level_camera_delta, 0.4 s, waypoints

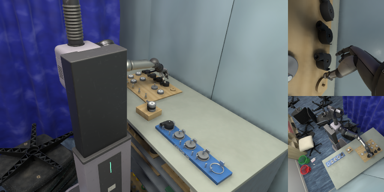R 198 704 1453, 47 87 -17, 35 0 94, 45, tips 12 0 104, 12 78 105, 5 36 62, -8 34 55. Base. Camera 763, 2 51 86, 100 -4 0

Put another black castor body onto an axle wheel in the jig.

R500526500500499500492t501509501i501492501m500500500r500501499 B500500500
